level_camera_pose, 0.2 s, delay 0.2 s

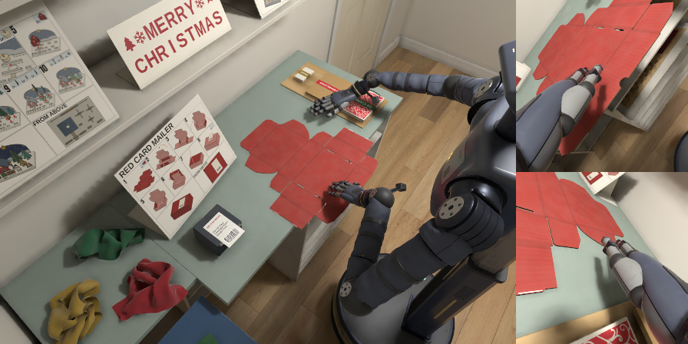R 322 1168 1191, -22 97 -7, -95 -23 -20, 30, tips 55 104 74, 27 143 96, 5 154 102, -18 145 97, -40 124 85. L 335 1160 733, 1 100 -2, 46 -2 -89, 30, tips 55 -104 74, 27 -144 96, 5 -154 102, -18 -145 97, -39 -121 88. Base. Camera 2033, 0 79 61, 100 0 0
R581792548478597493405477480030t500500500i500500500m500500500r500500500l500500500 L584790433501600498546498411030t500500500i500500500m500500500r500500500l500500500 B500500500

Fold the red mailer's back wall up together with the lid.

R572796552471595489411469466029m500499500l500500501 L591796435500600500544500410030t501500500m500501501l499498497
